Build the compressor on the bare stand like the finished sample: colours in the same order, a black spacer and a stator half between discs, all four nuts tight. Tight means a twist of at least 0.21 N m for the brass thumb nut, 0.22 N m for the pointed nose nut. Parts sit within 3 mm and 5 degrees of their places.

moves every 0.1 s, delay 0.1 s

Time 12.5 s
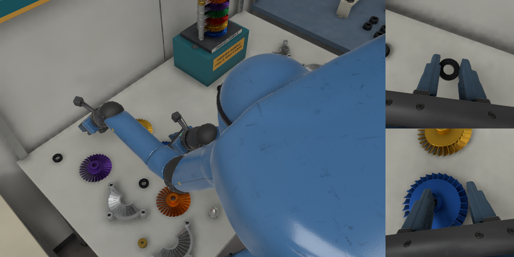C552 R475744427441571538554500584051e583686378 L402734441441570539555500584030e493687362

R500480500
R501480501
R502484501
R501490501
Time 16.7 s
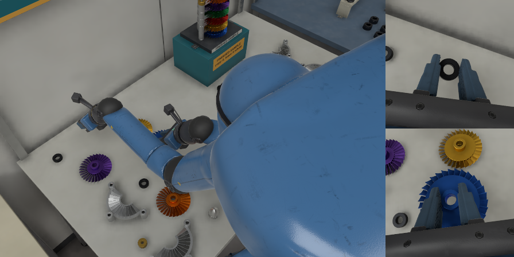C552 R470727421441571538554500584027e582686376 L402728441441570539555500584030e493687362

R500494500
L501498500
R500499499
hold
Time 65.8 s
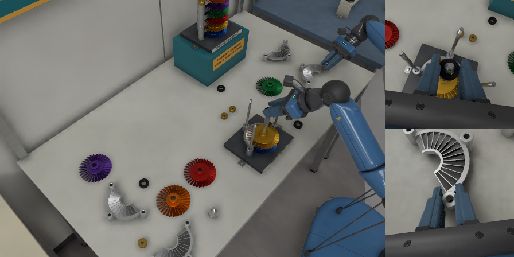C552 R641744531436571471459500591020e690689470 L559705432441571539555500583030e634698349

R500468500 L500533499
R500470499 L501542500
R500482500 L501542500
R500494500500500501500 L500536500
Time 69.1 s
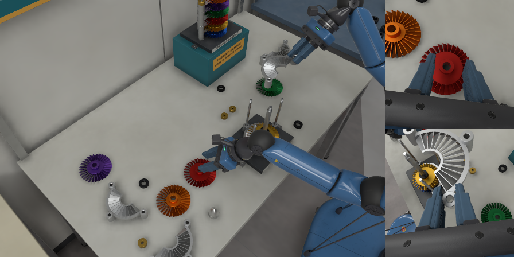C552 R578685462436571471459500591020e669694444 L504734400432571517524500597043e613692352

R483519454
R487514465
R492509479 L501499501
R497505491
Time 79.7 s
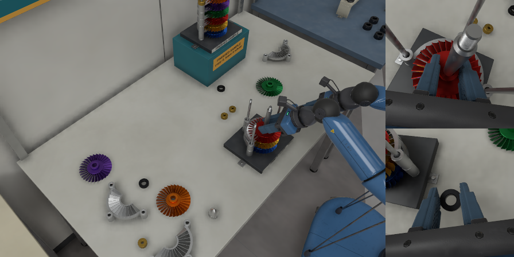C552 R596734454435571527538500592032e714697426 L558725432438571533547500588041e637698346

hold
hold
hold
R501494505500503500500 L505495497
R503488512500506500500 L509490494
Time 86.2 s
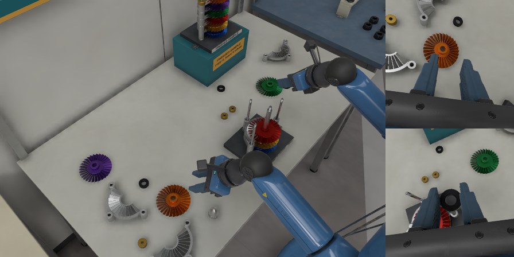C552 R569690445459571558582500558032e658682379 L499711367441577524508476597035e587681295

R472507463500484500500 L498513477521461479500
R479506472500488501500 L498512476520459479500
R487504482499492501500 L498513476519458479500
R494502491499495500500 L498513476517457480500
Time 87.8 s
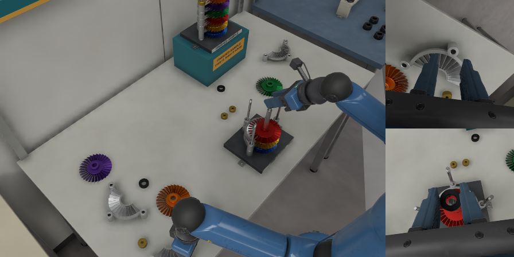C552 R559693432448571548568500573032e659682379 L496732328500600501462501407035e572681304

hold
hold
R499503500 L501507499
R498508500 L501515498500499500500
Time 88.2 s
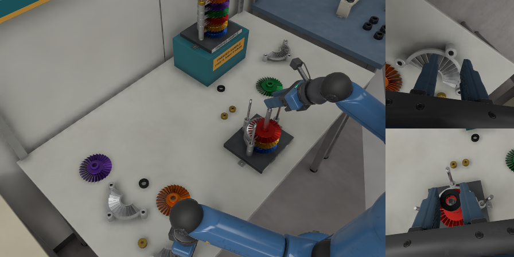C552 R559693432448571548568500573032e659682379 L496733327500600500465500406035e572681304

R499512500 L501522498
R499515500 L500525499
R500515500 L500519499
R500514500 L500511499500500501465
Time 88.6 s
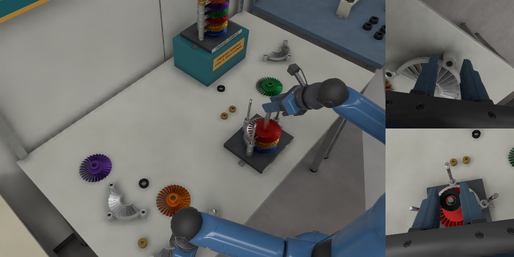C552 R559700432448571548568500573032e661681378 L496743327501600500466500406035e572681304

R500511500 L500505500
R501508500 L500502500
L500500500
R500501500
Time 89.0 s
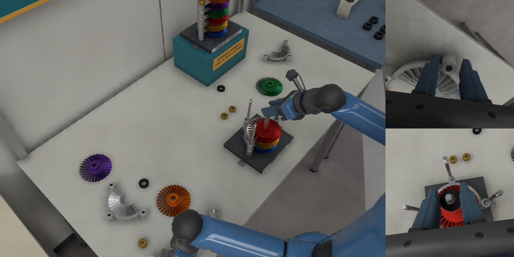C552 R559703432448571548568500573032e662681378 L496745327500600500466500406020e573681304

R500500500
hold
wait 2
R500506500 L500486500
R500515500 L500473500500499500500
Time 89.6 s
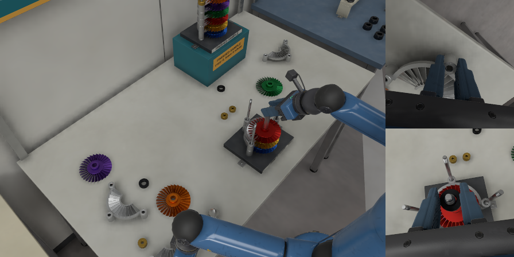C552 R559704432448571548568500573032e662681378 L496742327500600500466500406020e573681304

R501525500 L500469500
R501531500 L500471500
R501530500 L500482500
R501525500 L500494500
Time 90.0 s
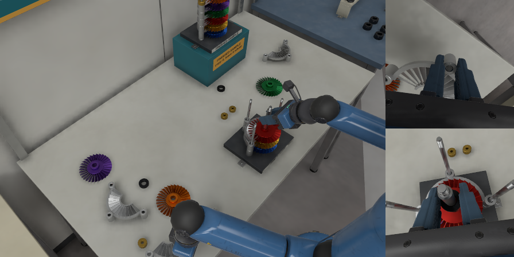C552 R559717432448571548568500573030e664681377 L496731327500600500467500406020e572681304

R501516500501501500500
R501507500501501500519
R501503499500500500500
L500499500500500500500
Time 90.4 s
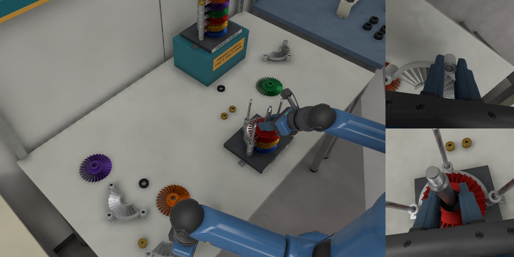C552 R559722432448570549569500573030e664681377 L496731327500600500467500406020e572681304

hold
R500500500
L501500500
hold
hold
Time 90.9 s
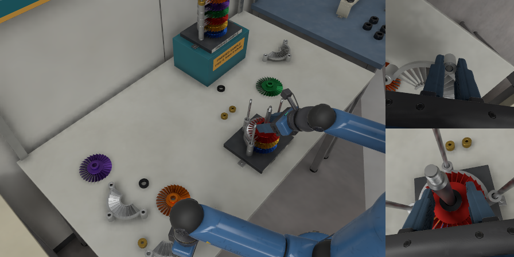C552 R559722432448570549569500573049e664681377 L496731327500600500467500406020e572681304

hold
R504494497 L497496507500506501500
R508489493500500500494 L494492516501513502500
R516484490 L492486529501522503500
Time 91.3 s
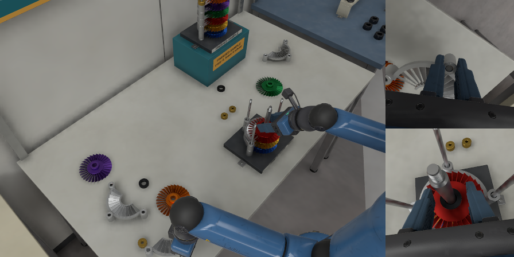C552 R561719431448571549569500573049e666681376 L495729330499600500458500409020e571681305

R523480491500501500500 L491480540501531504500
R533485500499503500504 L493476549501536504500
R540493513499506500500 L495475553501538505500
R544502526500508500500 L499474555501539506500
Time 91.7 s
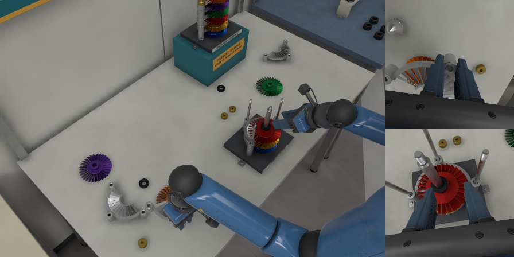C552 R574713431451571550572501569043e677678371 L491720351493600503417496444020e564680311

R544509535501509500500 L503473556501539506500
R534512542501510500500 L508472556501539506500
R520514547500510499500 L512472556501539506500
R505516554500510499500 L516472556500539506500
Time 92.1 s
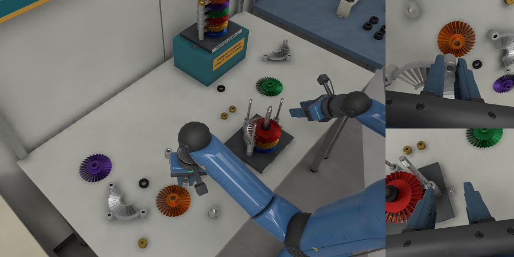C552 R589718449459571557581500559043e674678364 L495707376487599510401487502020e559677321

R494516559501510500500 L519471556500539506500
R488516561501510500500 L524470555501539506500
R487516561500510500500 L529470554501539507500
R487516561500510500500 L534470551501538508500
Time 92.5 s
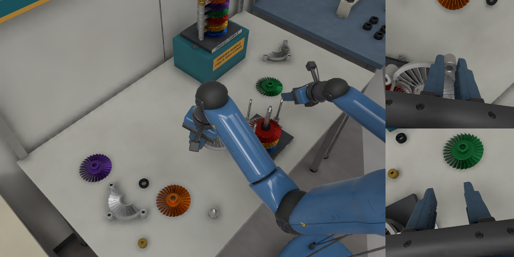C552 R585726475467571563589500546043e656682378 L505694401486597518422478558020e557673333

R488515559500510500500 L537472549500537507500
R488513555500509500500 L539481547497537505500
R489512550501508500500 L541492546494537503500
R491509537501506500500 L543503545491537501500
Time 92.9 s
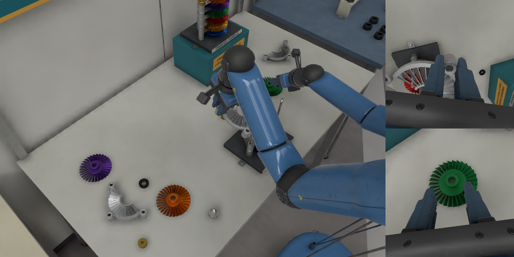C552 R581733500476571567594500533043e642679397 L523686422489597521469477592020e559667347

R494505523500504500500 L546510543488536499500
R496502511 L548511536488534498500
L547509528489532498500
R500498499 L536506518492524498500
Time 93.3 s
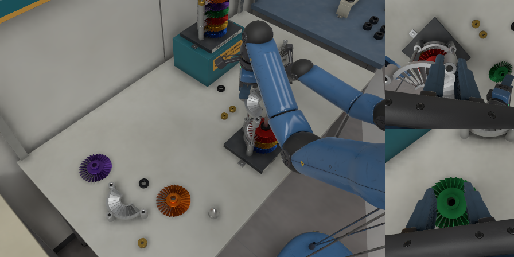C552 R579734507479571567596500530043e638677403 L544691439498600505521496598020e564657362

L523503510495515499500
L510501504498507499500
L502500500
hold
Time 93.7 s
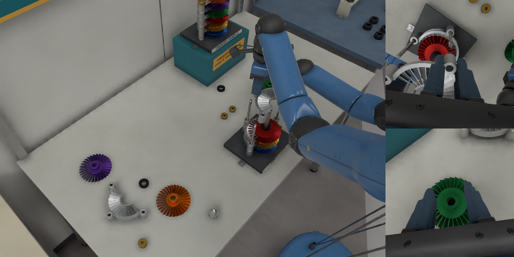C552 R579734506479571567595500530043e638677403 L550692442500600501535500594020e567654366

hold
hold
L501499500499500500500
R500503501 L498501501
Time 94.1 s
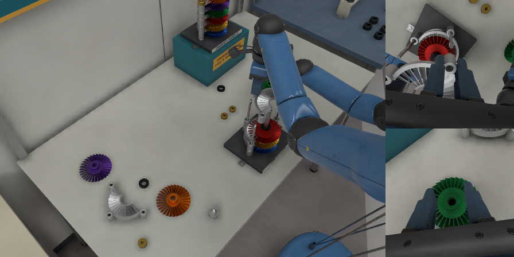C552 R579734506479571567595500530043e638677403 L550692442500600500535500594020e567653366

R498509502 L494504502
R497516502500501499500 L492506502500499500500
R497522501 L492507503
R498521501 L494508502
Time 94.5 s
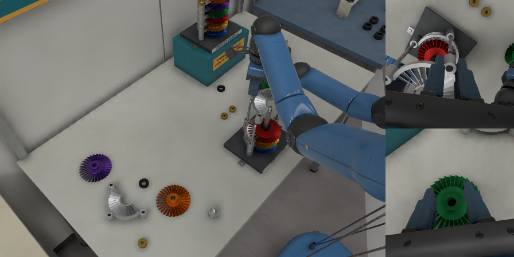C552 R578741507480571568596499529043e635676406 L547695443500600500534500594020e565652367

R500514500 L498509501
R501506500500500501460 L500509500
R501502500500500500460 L501509499
R500501499500500500460 L501508499
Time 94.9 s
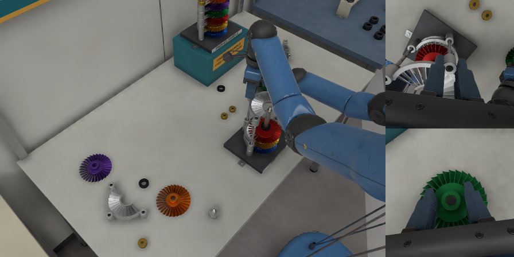C552 R578745507480571568596500529043e634675408 L546699443500600500534500594020e565652367

L500507499
L500504500
R500500500500500500469
hold
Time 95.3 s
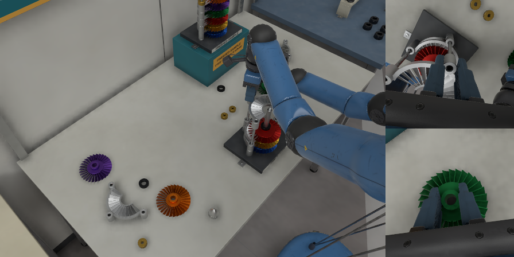C552 R578745507480571568596500529029e634675407 L546701443499600500534500594020e565653366

hold
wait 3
R501488500 L500507500
R501475500 L500517500
R500470500 L500529499
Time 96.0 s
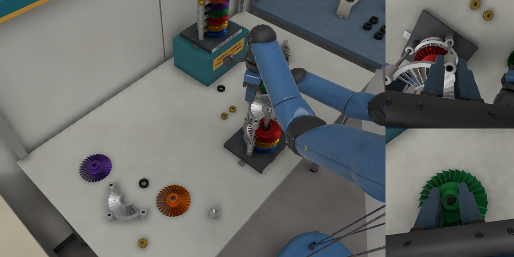C552 R578742507480571568596500529029e636676406 L546704444500600500534500594020e565653366

R500473499 L500537499
R500484500 L500536499
L500530500
R500499500 L500519500
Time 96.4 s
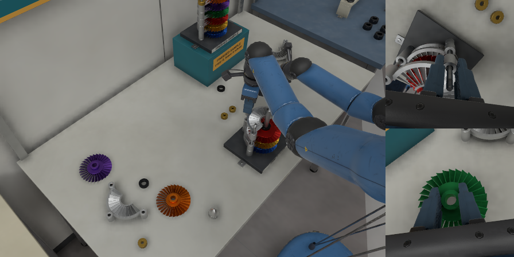C552 R578733507480571568596500529029e637677404 L546719443500600500534500594020e565653366

L500509500501500500515
R500499500500499500500 L500503499501500500513
L500500499
hold
